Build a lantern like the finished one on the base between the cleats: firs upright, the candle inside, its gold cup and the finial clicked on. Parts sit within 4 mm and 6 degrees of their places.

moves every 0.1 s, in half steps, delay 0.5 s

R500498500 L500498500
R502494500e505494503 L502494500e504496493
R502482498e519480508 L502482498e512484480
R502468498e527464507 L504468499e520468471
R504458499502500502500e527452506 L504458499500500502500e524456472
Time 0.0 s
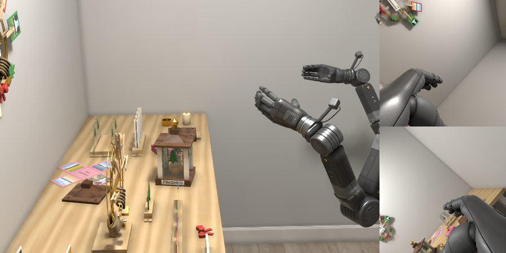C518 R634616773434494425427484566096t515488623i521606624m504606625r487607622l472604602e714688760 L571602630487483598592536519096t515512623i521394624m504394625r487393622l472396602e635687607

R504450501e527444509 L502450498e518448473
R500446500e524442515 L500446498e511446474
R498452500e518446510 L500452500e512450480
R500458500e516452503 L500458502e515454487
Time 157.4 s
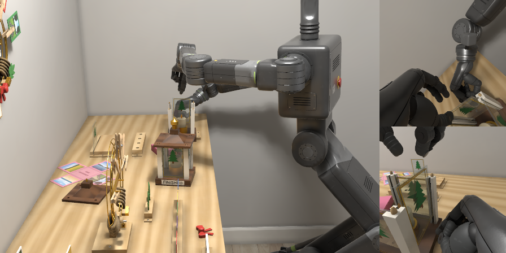C518 R489674793484574435402481502000t521544580i517547624m506543574r490540566l478539560e593624807 L490636785480598506502507400024t515473624i524434625m506434625r490460566l479461560e510592680

R503512495 L500510498i500505500m500505500
R503516495 Lt500496500i500505500m500505500
R504520493i500503501 Lt500495500i500505500m500505500
R504524493 Li500505500m500505500
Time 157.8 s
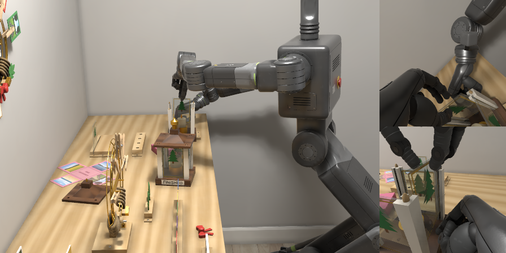C518 R489678789483574435402480502000t521544580i517547624m506543574r490540566l478539560e594627806 L491644785481598507502508400015t516467623i523437625m506437625r490460566l478461559e510597680

R506524491 Lt500496500i500505500m500505500
R506524491i499504501 Lt500496500i500505500m500505500
Lt501490497i498505498m500505498r500500499
Lt504467483i495516492m499515490r500500497l500500498
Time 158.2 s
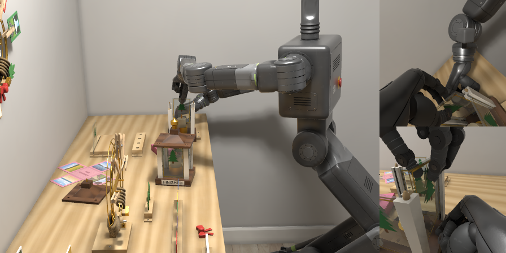C518 R489678789482573434402479503000t521544580i518545624m506543574r490540566l478539560e593627805 L491647785481598507502508400009t515466624i524442625m506442625r490460566l479461559e511598680

Lt509451464i493526484m498524481
Ri498506502 Lt510449458i494530481m498528479r500500497l500500497
Lt511449458r500500497
Lt510450459r500500497l501499498
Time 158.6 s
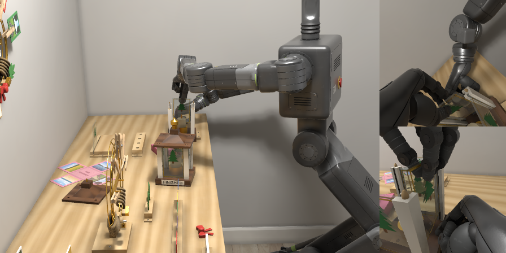C518 R489678789482573434402478503000t521543580i518544623m506543574r490540566l478539560e593628804 L491647785481598507502508400000t515462625i524447626m506447626r490460566l479461559e511598680

Ri498507502 Lr500500497l501499498
R508524491503498496500 Lr500500497l500499498
Ri498508502
L500496500r500499497l500500498
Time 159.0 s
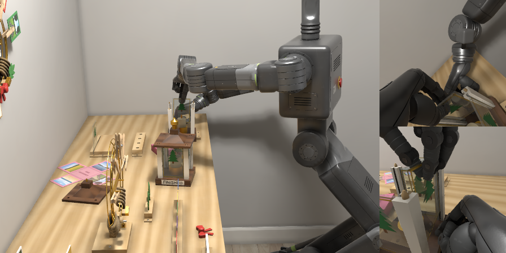C518 R489678789482573434402478503000t521543581i518544623m506543574r490540566l478539560e592628804 L491648785481598507502508400000t515458623i522448625m505447625r490460563l479461557e511598680

Ri498509503
Ll500499498
Ri498510503
Ri497512503 Lt509450459r499499499
R506528491
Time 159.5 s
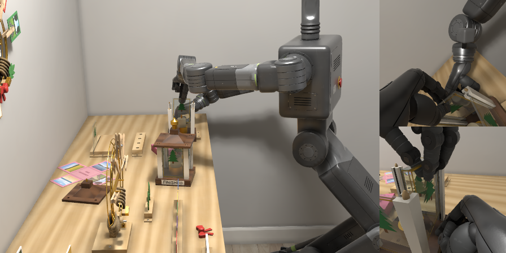C518 R489678789482573434402478503000t521543581i518544623m506543574r490540566l478539560e593628805 L491647785481598507502508400000t516458623i523448625m506447625r490460559l479460554e511598680

R506532491i497512503
R506536489 L498494498r500498499
R506540489 L498490498
R506542489 L500484500
L500480500
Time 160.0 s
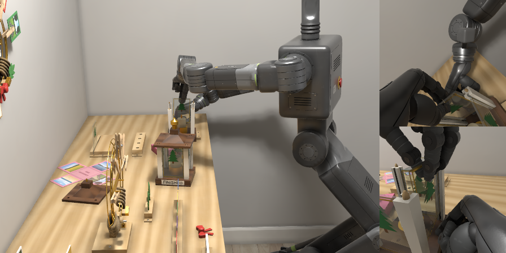C518 R489678789482573434402478503000t521544580i518545624m506543574r490540566l478539560e593628805 L491647785481598507502508400000t516458623i523448625m506447625r490459557l478459552e511598681

L500476500
Ri496516504 L500470500
Ri496517504 L500466500e497478504
L500462502e498474502
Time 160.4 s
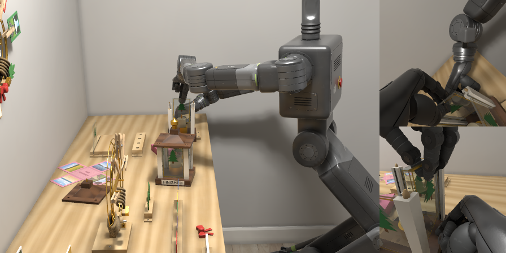C518 R489678789481573434403478503000t521544581i518545623m506543574r490540566l478539560e592628804 L491647785481598507502508400000t516458623i523448625m506447625r490457556l478459551e511598681

Ri496518504 L500456502
L502452502
Ri496519504 L502448502
Ri496519504 L500456500
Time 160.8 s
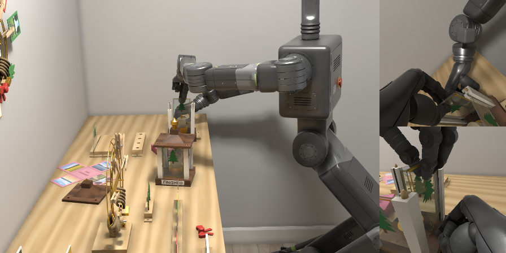C518 R488678789481572434403478503000t521543580i518544623m506543574r490540566l478539560e592628804 L491647785481598506502507400000t516458623i523448625m506447625r490457556l478459551e511598680

Ri496516504 L500470500
Ri496516503 Lt509458464i491528483m498523483
Ri497516503
Ri497515503
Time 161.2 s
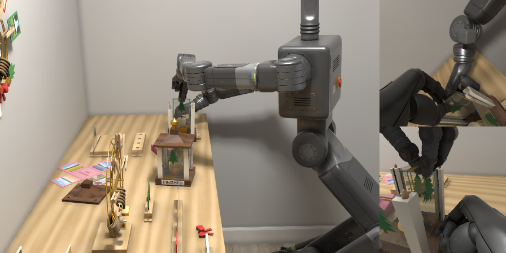C518 R488678788482572434403478503000t521543580i518544623m506543574r490540566l478539560e593628804 L491645785481598506502507400000t516458623i524448625m506447625r490457556l478459551e511596680

Lt507469477i493521488m499513492
Lt507469475i493521487m499510493
Ri496516503 Lt507471478i493520488m499509494
L492504498t505478485i495516491m499506496r500499498l500499498
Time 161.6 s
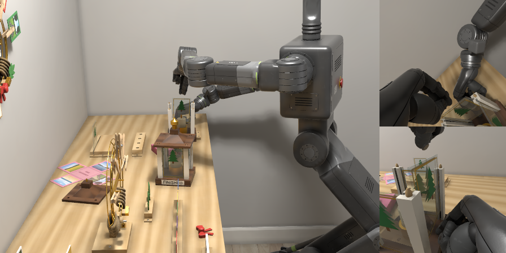C518 R489678788481573434403477503000t521544581i517547624m506543574r490540566l478539560e592628804 L492638785480598508502509400000t516449619i524451624m505453622r490457556l478459551e510593681

L490506500t504480487i496514491m499504496
L492506500t503485492i497512493m499502498r500499498
Lt503487493i498512493m498501498r499499498l500499498
Lt503494498i501508497m498497501
Lt503501502i504504499m499492503r500499498l500499498
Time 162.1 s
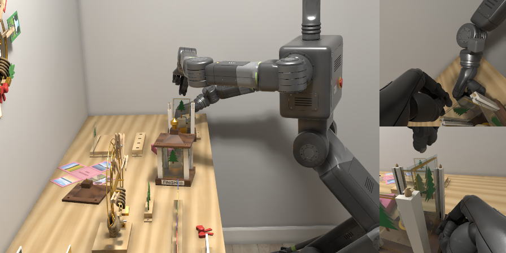C518 R489678789481573434403477503000t521544580i518547624m506543574r490540566l478539560e593628804 L491639785481598507502508400000t515442617i523453624m505461618r490457556l478459551e510594681

Lt502506504i504502500m499490504
R504534491 L496500499t501514506i502496502m499487504r500501501l501502502
R504526493e498498502 L496498501t500525506i501487502m499482504r500502506l502504508
R503516495 Lt499531506i502482502m499478504r500503510l502504510
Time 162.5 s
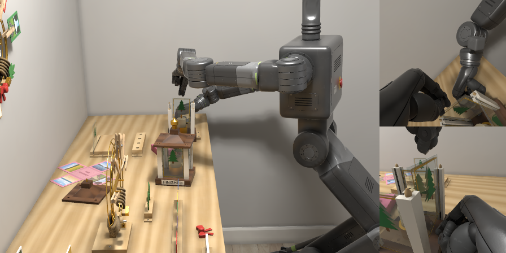C518 R489678788481573434403477503000t521544580i517546624m506543574r490540566l478539560e593628804 L491640785481598507502508400000t514444619i520452623m505461617r490456554l478457549e511594681

R503508496 Lt499529505i503482502m500481503l501502507
R501500496 L498498498t499514501i501491500m501491501
R500492500 Lt500504500i499497500m502498501r500500502l500500502
R505486505i497510501 Lt500500499i497500499r500500502
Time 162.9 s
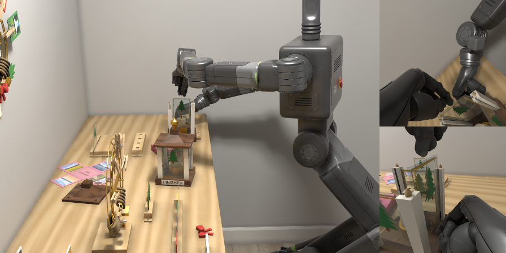C518 R489678788481573434403478503000t521544580i517547624m506543574r490540566l478539560e593628804 L491640785481598507502508400000t516445620i526451624m504453619r490457553l478457548e510594681

R510482510498500500500i500499500 Lt500499499m501502501r500500502l500500502
R516480511492502498500i501492498 Lt500499499r500500502
R520480510484504497500i501491498 Li499500500r500500502
R525482507476504497500i501493498
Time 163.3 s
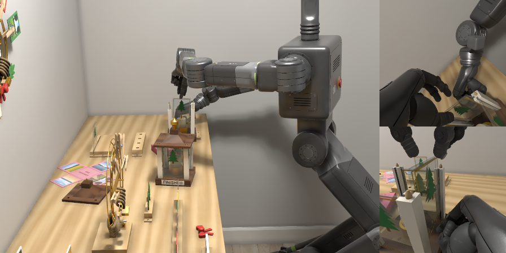C518 R489678788483574435402479502000t521544580i516553626m506543574r490540566l478539560e593627806 L490640785481598507502508400028t514475626i528433626m504431623r490460562l479461557e510594681

R524484501474504497500 Lt500499500m501501501
R519488496482502496500 Li499501500
R514490491490502498500
hold
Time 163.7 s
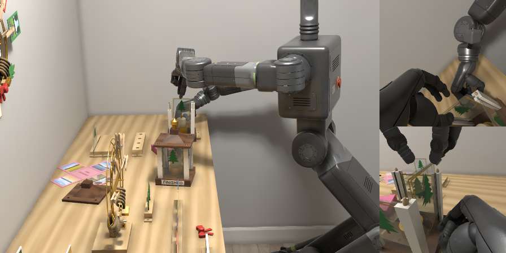C518 R490675790483573434402480503000t521544580i516556627m506543574r490540566l478539560e595625807 L490640785481598507502508400027t515475625i526433626m505432624r490460564l479461559e510594680

hold
hold
R501498496
hold
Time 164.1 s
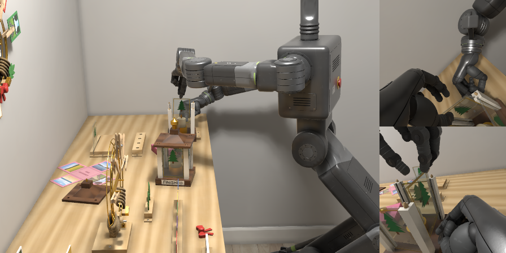C518 R496671791483561423402484509000t521544580i517547624m506543574r490540566l478539560e599626808 L490640785481598507502508400026t515474625i525433626m506433625r490460566l479461559e510594680

L503496496
L507494495
hold
hold
hold
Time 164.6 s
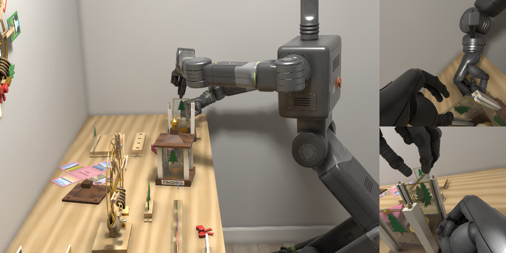C518 R496671790483560422402484510000t521544580i517547624m506543574r490540566l478539560e601627809 L490640785481598507502508400025t515473625i524434626m506433625r490460566l479461559e510594680

L500506498
L500516498498498502500t500498500i500501500
L500524498m500502500
L500526498t500496500i500503500m500503500
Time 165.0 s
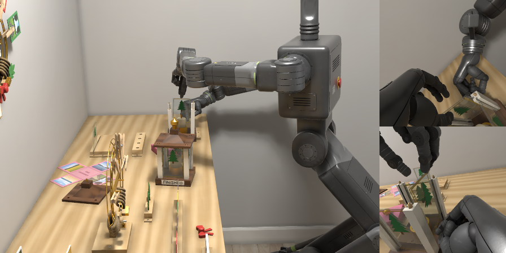C518 R496671790483560422402484510000t521544580i517547624m506543574r490540566l478539560e601627809 L491640785481598507502508400025t515473625i524434626m506433625r490460566l479461559e510593680

L501522496t500493500i500506500m500505500
L501516496m500505500
L501508496t500494500i500506500m500505500
Lt500494500i500506500m500505500
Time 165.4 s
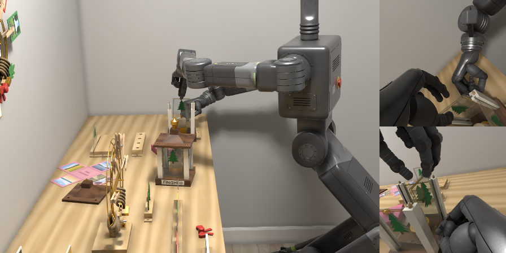C518 R496671790483560422402484510000t521544580i517547624m506543574r490540566l478539560e601627809 L490642785480598506503507400024t515472625i524434626m506433625r490460566l479461559e510594681

L502498498t500494500i500506500m500505500
Lt500494500i500506500m500505500
Li500505500m500505500
Lt500497499i499503499
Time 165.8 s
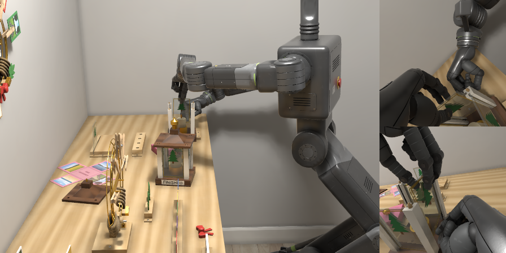C518 R496671790483560422402484510000t521544580i517547624m506543574r490540566l478539560e601627809 L490647785480598506503507400012t515466625i524440626m506439625r490460566l479461559e511597681

Lt502484494i497508497m500506497r500500499l500500499
Lt503471486i496513493m499511493r500500497l501500497
R500496498 Lt505463480i495518491m498515490
Lt505465481r500500497l501499497
